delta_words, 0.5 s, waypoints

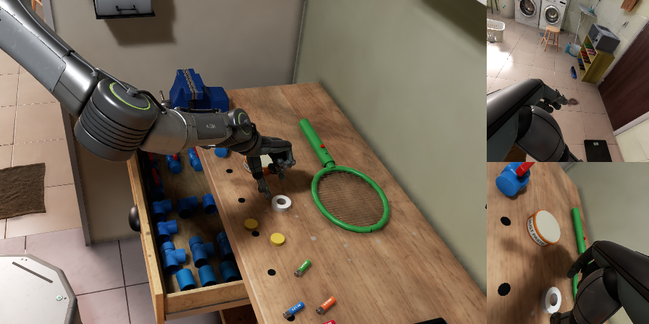R 135 835 970, 37 91 -20, 47 0 88, 43, tips 18 14 148, 18 97 149, 7 52 89, -12 48 79, -25 47 71. L -765 753 1754, 74 65 19, 41 -22 -88, 114, tips 18 13 147, 25 -124 148, 5 -124 149, -15 -125 145, -33 -123 122. Camera 1058, 4 62 78, 100 -7 0

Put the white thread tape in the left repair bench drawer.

R right 18 down 44 near 9 tipaway 0 close 3t500502500i500498500m500500499r500501500l500500501 L right 0
